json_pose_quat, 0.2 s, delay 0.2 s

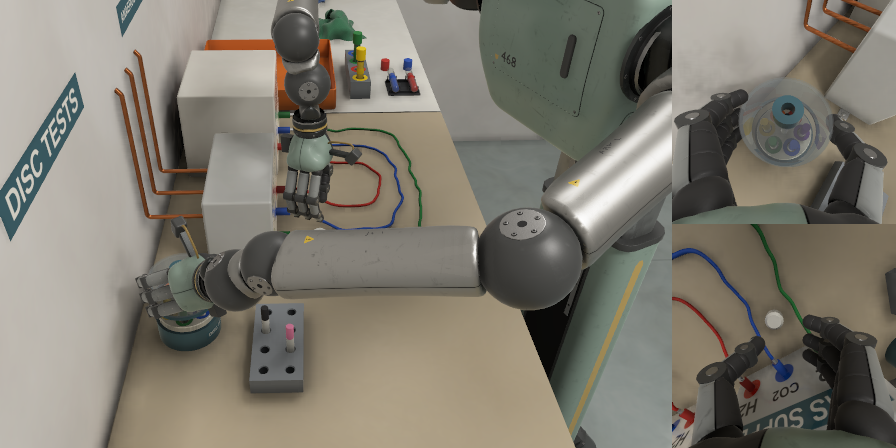R 391 -217 100, -1 9 -100, 76 65 5, 44, tips 0 -32 145, 23 30 147, 0 30 147, -23 30 147. L 673 -100 115, 17 -78 -60, -98 -20 -2, 94, tips 0 59 145, 23 -48 147, 0 -53 146, -23 -51 146. Base. Camera 778 644 790, -35 -70 -62, -90 44 2
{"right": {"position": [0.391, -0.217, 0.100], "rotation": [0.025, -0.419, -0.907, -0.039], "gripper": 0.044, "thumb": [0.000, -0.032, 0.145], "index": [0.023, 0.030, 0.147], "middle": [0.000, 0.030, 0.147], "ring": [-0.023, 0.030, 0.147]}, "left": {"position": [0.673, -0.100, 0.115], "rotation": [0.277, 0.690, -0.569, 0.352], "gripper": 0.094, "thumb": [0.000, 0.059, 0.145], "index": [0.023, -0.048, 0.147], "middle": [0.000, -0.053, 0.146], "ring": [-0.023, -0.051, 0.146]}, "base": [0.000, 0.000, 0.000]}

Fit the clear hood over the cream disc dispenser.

{"right": {"position": [0.391, -0.216, 0.069], "rotation": [-0.006, -0.396, -0.918, -0.003], "gripper": 0.045}, "left": {"position": [0.673, -0.099, 0.116], "rotation": [0.276, 0.690, -0.569, 0.352], "gripper": 0.079, "thumb": [0.000, 0.041, 0.145], "index": [0.023, -0.041, 0.147], "middle": [0.000, -0.040, 0.147], "ring": [-0.023, -0.040, 0.146]}}
